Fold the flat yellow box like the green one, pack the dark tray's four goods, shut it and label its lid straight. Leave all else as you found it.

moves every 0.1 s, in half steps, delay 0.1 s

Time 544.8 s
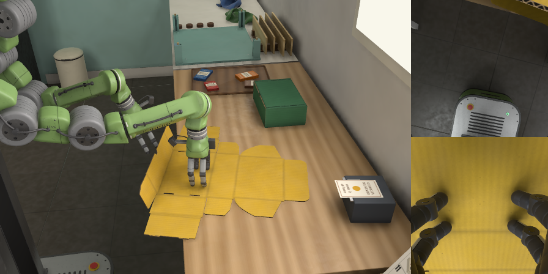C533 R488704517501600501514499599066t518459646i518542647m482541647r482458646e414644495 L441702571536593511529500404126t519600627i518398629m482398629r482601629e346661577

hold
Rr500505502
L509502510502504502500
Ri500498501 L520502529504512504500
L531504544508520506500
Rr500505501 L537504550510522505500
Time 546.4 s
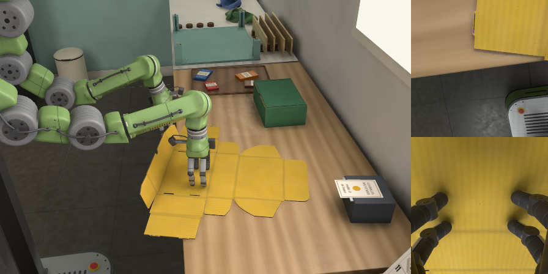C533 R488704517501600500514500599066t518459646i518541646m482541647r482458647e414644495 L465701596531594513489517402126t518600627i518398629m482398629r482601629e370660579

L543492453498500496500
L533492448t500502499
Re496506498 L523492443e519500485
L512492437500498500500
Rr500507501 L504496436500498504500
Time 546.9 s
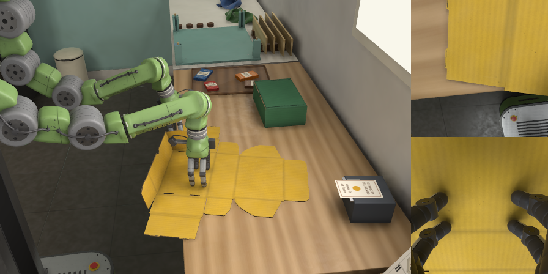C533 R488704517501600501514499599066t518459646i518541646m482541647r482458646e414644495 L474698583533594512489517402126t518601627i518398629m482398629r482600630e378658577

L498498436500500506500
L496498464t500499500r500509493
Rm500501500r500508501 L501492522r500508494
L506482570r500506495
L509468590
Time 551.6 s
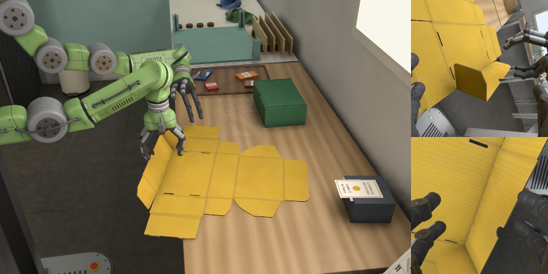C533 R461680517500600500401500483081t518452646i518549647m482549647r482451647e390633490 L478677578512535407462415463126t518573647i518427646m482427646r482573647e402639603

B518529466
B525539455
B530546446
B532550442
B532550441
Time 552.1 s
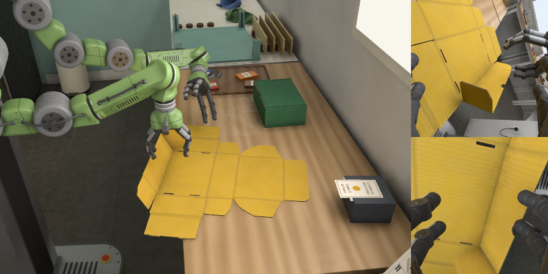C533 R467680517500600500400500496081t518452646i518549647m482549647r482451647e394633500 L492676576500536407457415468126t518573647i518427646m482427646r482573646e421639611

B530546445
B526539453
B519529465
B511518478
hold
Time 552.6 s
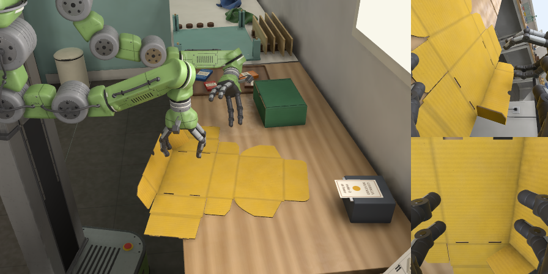C533 R477681517499600500401499515081t518452646i518549647m482549647r482451647e400633513 L513677570482535408453415477126t518573647i518427646m482427646r482573647e448639617

R492496496
hold
hold
L502502504500500500500
hold
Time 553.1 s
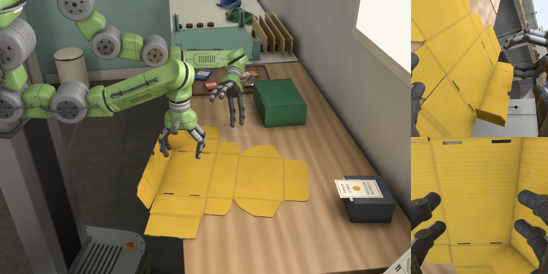C533 R476680516500600500401500516081t518452646i518549647m482549647r482451647e401633514 L512676568481536409452416477126t518573647i518427646m482427646r482573647e449639617

hold
hold
hold
R494530498i500499500m500499500r500501500 L494516498
R496566500 L494540500
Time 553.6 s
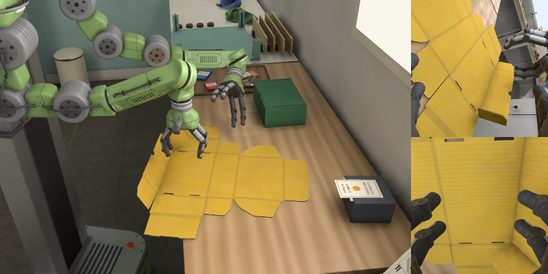C533 R477680516500600500401500516081t518452646i518549647m482549647r482451647e401633514 L514677569481536408452415477126t518573647i518427646m482427646r482573647e450639617

R498588500 L496550500
R498586502500500498500 L498546500
R496570502 L496528500
R496550500t500501500 L496508500
R496536498
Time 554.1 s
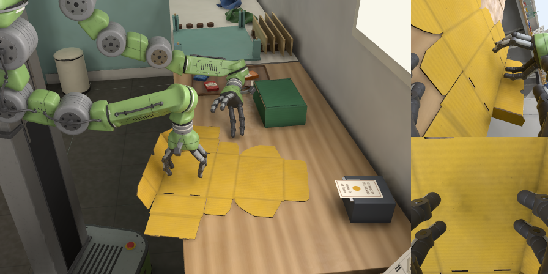C533 R477700517500600500401500516081t518452646i518548647m482548647r482452647e399644514 L513688569481535408452415477126t518573647i518427646m482427646r482573646e452640617

R496530498
R494518498501500490500
R492516498501500482500r500499500
R492516498501500478500
R492514498501500476500m500498501
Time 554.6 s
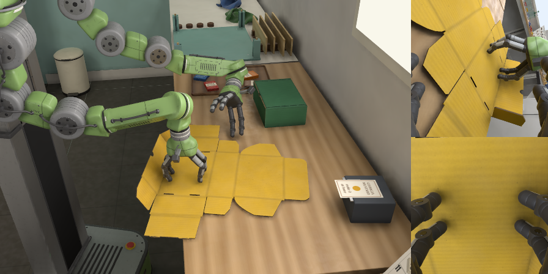C533 R476704517509600501402508516081t518452646i518549646m482549646r482453646e393648514 L513687569481536408452416477126t518573647i518427646m482427646r482573646e452640617

R492514498503500474500i500498501
R492514498503500474500i500497501m500497501r500498501
R492514498501500474500
R494514500501500474500i500497502m500496501
R494514500501500474500i500497502r500498501
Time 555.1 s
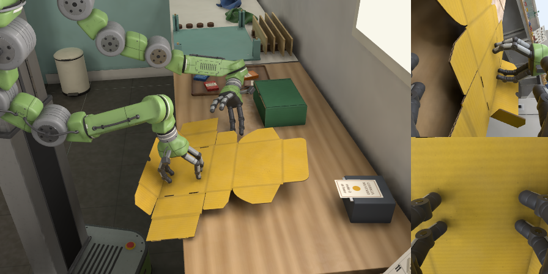C533 R475703517528596503405527516081t518452646i518549646m482549646r482453646e382652513 L513687569481536408452416477126t518573647i518427646m482427646r482573646e452640617

R496514498501500476500
Ri500497502m500496501
R502516500500500494500i500497501r500498500
R504516500i500497501r500498500
hold
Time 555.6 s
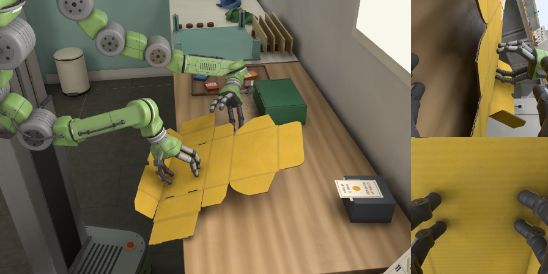C533 R474702517541591503410540517080t518452646i518548647m482548647r482452647e373655513 L512687569481536408452416477126t518573647i518427646m482427646r482573646e452640617

hold
hold
L504502500
L506504500
hold
hold
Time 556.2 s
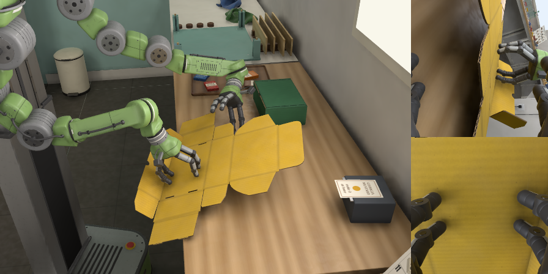C533 R474702517541591503410540517080t518452646i518548647m482548647r482452647e372655513 L513688569481536408452416477126t518573647i518427646m482427646r482573646e453640617

hold
L496500470496502500500
L490500438494506500500
L488500423492506500500
Rm500497500 L487498421490506501500
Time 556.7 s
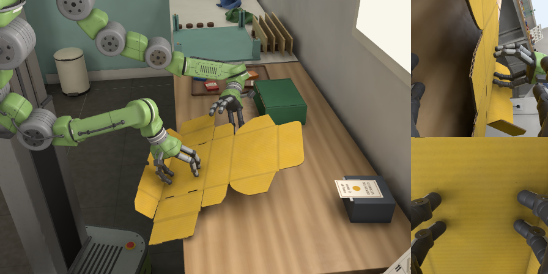C533 R474702517541591503410540516080t518452646i518548647m482548647r482452647e372655513 L511687561479533408451415481126t518573647i518427646m482427646r482573646e453640615

R506516500500502506500i500497501 L486500423490506501500
R510518499499500516500r500499500 L488498431492504500500
R510520499497500520500m500497500 L494500458494502500500
R510520499497500522500
R508522500497500522500
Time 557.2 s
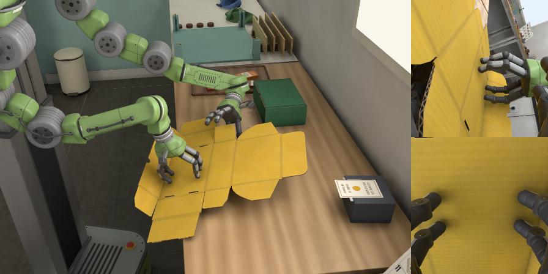C533 R475703517529596502406529516080t518452646i518548646m482548646r482451646e379653513 L508687545475526407450414489126t518573647i518427646m482427646r482573646e453641607

R508522500499500522500
R506524500499500522500r500499501
R504524500497500524500 L500500500500500498500t500502499i500498499m500497499r500503499
R502524500497500524500 L490496501495504490500t500503499i500497500m500496499
R500524500499500522500i500495501 L478492501489506481500t500502499i500499500
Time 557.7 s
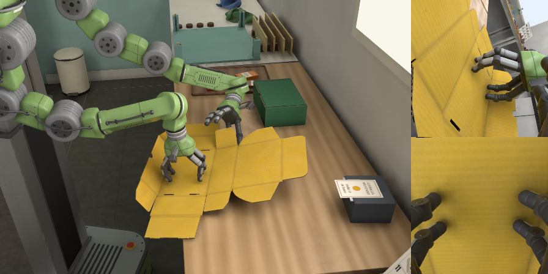C533 R477704517509600501402509516081t518452646i518549647m482547646r482453646e393649514 L508687545475526407450414490126t518574646i518424645m482426646r482574646e453642607

R496524500499500516500r500498502 L472490504485508477500t500505497i500498499m500494497r500505497
Rr500497502 L470492504485510475500t500502499i500503502m500497499r500503499
Ri500493500m500500501 L470492504485510477500t500507496i500500499m500492495r500507496
Rr500497502 L472494504485512479500t500501500i500507504m500499499r500501500
Rr500497502 L472496504487516483500t500505497i500504501m500495496r500505497
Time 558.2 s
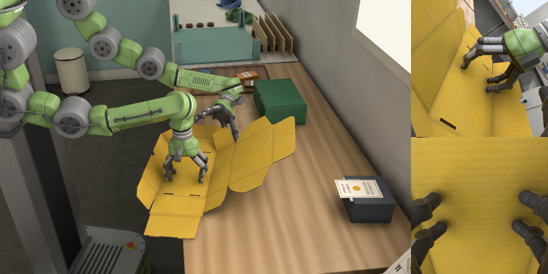C533 R477704517502600500401502517081t518452646i518549647m482546647r482453646e399646514 L501685547473518406433426505126t518580643i518412639m482416642r482580643e446647608

Rm500502500r500497502 L474496505487518485500t500501499i500509504m500499499r500501499
L474498503487520485500t500507495i500505501m500494495r500507495
L476498503489520485500t500502498i500509504m500499499r500503498
Rm500503501 L474498503489520485500t500507495i500504501m500495495r500508495
Rr500495501 L474498505491522484500t500503498i500507503m500498498r500504497
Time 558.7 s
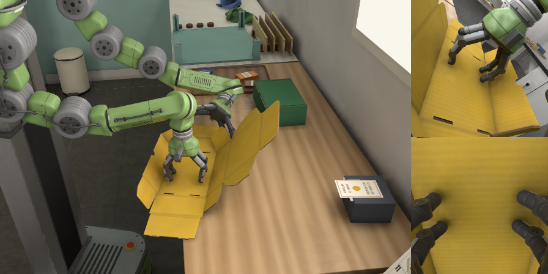C533 R477704517502600500401502517079t518452646i518547646m482546646r482453647e399646514 L495684550462514409425438522126t518585639i518409635m482410637r482585640e447646608

Ri500496501m500504501 L474500505491522484500t500508494i500501500m500492494r500509494
L474502505493522482500t500503498i500503502m500497497r500503497e518488495
L472504508493524480500t500507494i500495498m500491494r500508495e516488493
Rm500505500e500498500 L472504506493524482500t500509492i500490494m500486489r500510493e518486493
Rr500494500 L480502501495516490500t500508493i500489493m500485488
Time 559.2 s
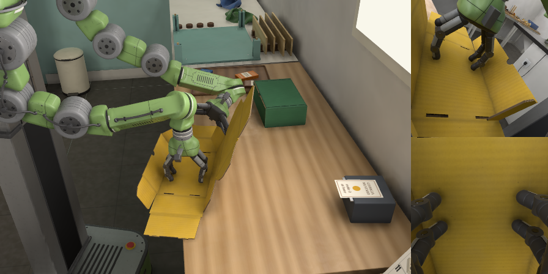C533 R477704517502600500401502517079t518452646i518547647m482546647r482453647e399646514 L489685553449514415421453539126t518595633i518405633m482404632r482595633e450644608

Ri500497500m500506500 Li500492494m500488489
Li500494496m500490490
Rm500506500r500494501 Lm500491491
Ri500498501
Rr500493501 L498500494500504498500i500504504
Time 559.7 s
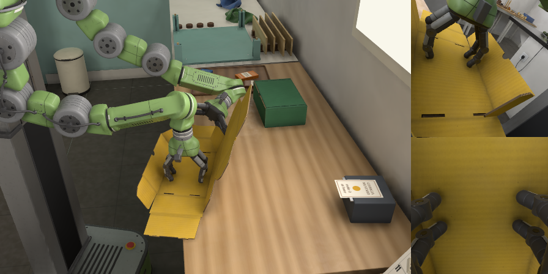C533 R477704517501600500401501517079t518452646i518547646m482547647r482453647e399645514 L487685554446514417422455543126t518601627i518390622m482391622r482600630e451644608

Ri500498501m500506500 Li500507506m500500499
Rm500505500 L496500496502504496500i500508507m500499499
Ri500499501r500493500 L492506498501508486500i500507506m500500499
Rm500502500 L486512501503514476500i500504503m500501499
Rm500501500r500492500 L484516503504518470500i500504503m500502500e494496492
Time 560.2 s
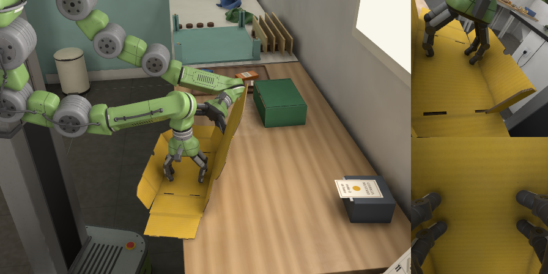C533 R477704517502600500401502517078t518452646i518547647m482552647r482453647e399645514 L487686554445518418420460544126t518601627i518397628m482394625r482600630e451644608

Ri500500501m500499500 L482520503504518466500m500501498
L482522499506516464500m500501497
Rm500497500 L484524497506512464500m500498494
Rm500497500r500492501 L484526495506506464500i500501501m500496491
Rm500496500 L484528493506504464500m500493489
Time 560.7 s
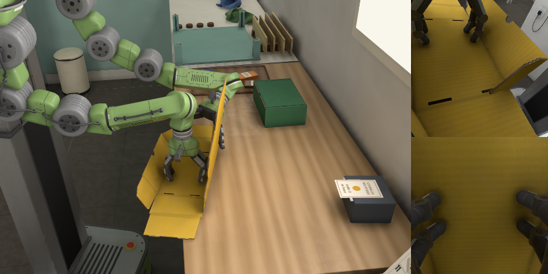C533 R477704517502600500401502517078t518452646i518547647m482551646r482452646e399645514 L484692556447539425415483551126t518601627i518399630m482398630r482600630e444648607

Ri500501500 L483528489506502464500i500501500m500497495
Ri500502501m500497500 L485528487504498464500i500501501m500500499
L487528483502490466500m500502500
Ri500502501m500497500 L487526477500484470500i500499499m500501499
Rt500499501i500503501 L484524473497478476500m500499497
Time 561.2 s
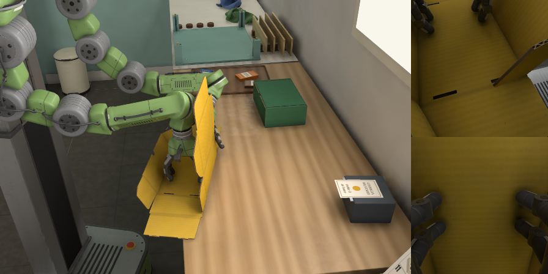C533 R477704517502600500401502517077t518453646i518546646m482549646r482451646e399645514 L482699555468554422410509543126t518601627i518398629m482399631r482600630e427660608

Rm500497501 L484522469493476480500t500498502m500498496r500499500
Rt500498500m500497501 L488516469489478491500t500496503i500504504m500502501r500495504
Rt500498500i500501501 L492508470484480501500t500495503i500506505m500504502r500493505
L497502478481486511500t500497502m500503501
Ri500500501m500496501r500494501 L499496486479492517500m500498498
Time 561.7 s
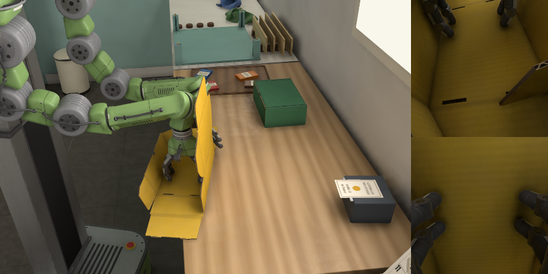C533 R477704517501600500401501516082t518452647i518549646m482549646r482451647e399645514 L481701550491546412404520521126t518598629i518400630m482405636r482597632e411667609

Rt500499499i500499501r500494500 L502496492477496521500t500497502m500496496r500497502
Rt500500499r500494500 L502494498475496521500i500501501m500495495r500498502
Rt500501500i500498501 L504494500481494515500m500495495r500497502
Rt500501500 L504498496489496511500t501497503i500502501m500498497r500493505
Ri500498501m500495500r500495500 Li500502501m500498497r500492505
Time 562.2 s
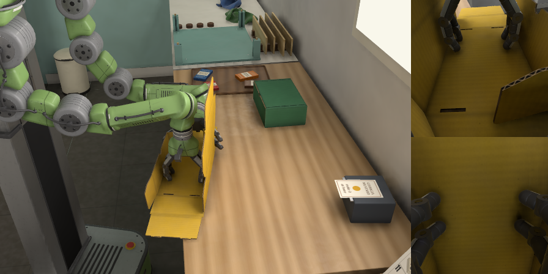C533 R477704517500600500401500516082t518452647i518550647m482549647r482451647e400645514 L482698549488527405401508514126t518596631i518404633m482406636r482595634e414667609

Ri500498501 L502500496t500498502i500501500m500498497r500491505
Li500503502m500501499r500495503
Ri500497501r500496500 Lt500500499m500501498
Lm500500498
Rr500496500 Lm500500498
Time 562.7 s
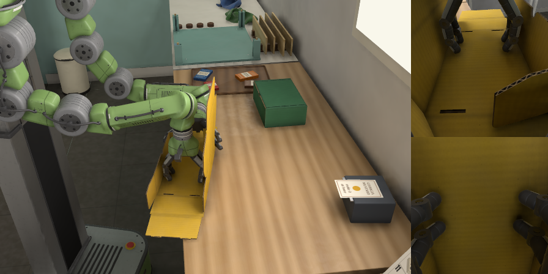C533 R477704517500600500401500516081t518452646i518549646m482547646r482451647e400645514 L482698549488526404401507514126t518593633i518406635m482409638r482594634e414667609

Rm500497501 Li500502501
Ri500496501r500497500
R502500498500500500500 L502500498500500500500
hold
R502502498m500501500r500499500 L500500498
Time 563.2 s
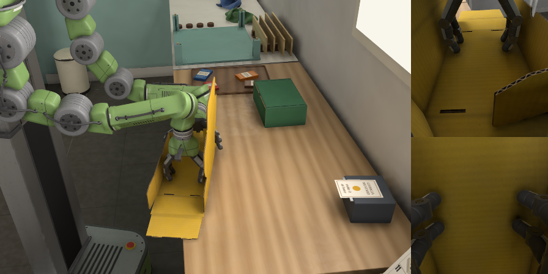C533 R477704517499600500401499516079t518452646i518547647m482545647r482449647e400644514 L482698549488526404401507515126t519593632i518407635m482408636r482594634e414667610

Ri500500499r500502500
R494502500m500502499r500503500
Rm500503499r500504500
Ri500501500
Rm500503500r500504500
